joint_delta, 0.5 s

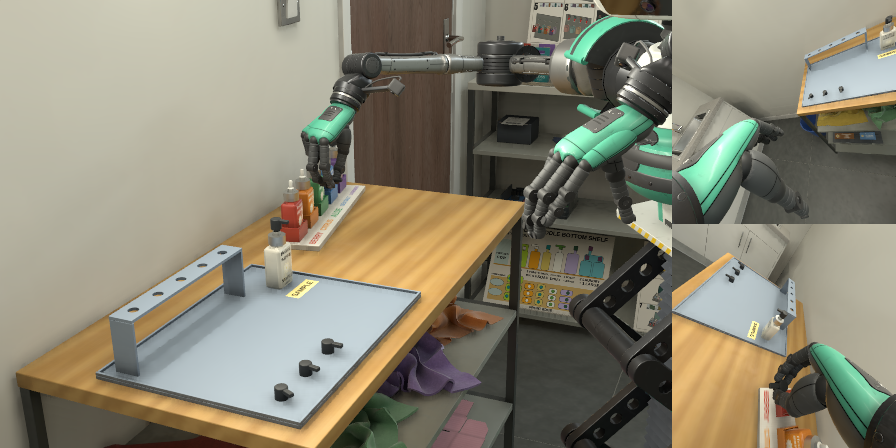R joints 81 70 -68 95 95 -58 -16, 563 -297 139, 3 2 -100, 78 62 3, 10, tips 15 34 124, 24 58 125, 7 61 125, -10 43 56, -22 42 51. L joints 2 69 47 133 80 -101 28, 370 363 274, 0 0 -100, -100 0 0, 96, tips 15 12 123, 21 -106 124, 4 -106 125, -13 -107 122, -28 -104 102. Torso joints 230. Base. Camera 797 1288 636, -14 -93 -34, -99 16 -3

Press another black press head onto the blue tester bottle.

R535569506362633424292490t501517494i498493497m500492497r499500500l501499501 L501501501500501499500500 B500500500
